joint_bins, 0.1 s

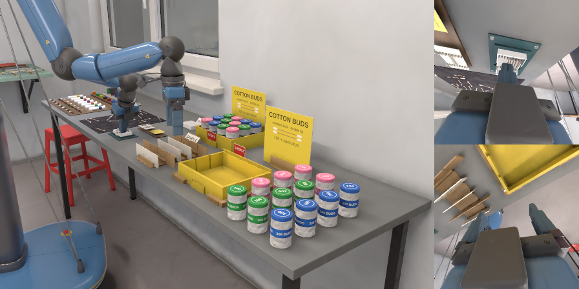R joints 26 16 89 0 -105 -26, 483 -416 162, 0 0 -100, 0 -100 0, 94. L joints -37 7 72 -14 -101 -33, 358 71 26, -14 40 -91, -94 -34 -1, 1. Torso joints 736. Base. Camera 275 -1599 511, 26 91 -32, 96 -28 -1

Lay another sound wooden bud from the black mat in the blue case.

128 128 128 128 128 128 255 129 128 128 129 128 127 0 128 128 128 128
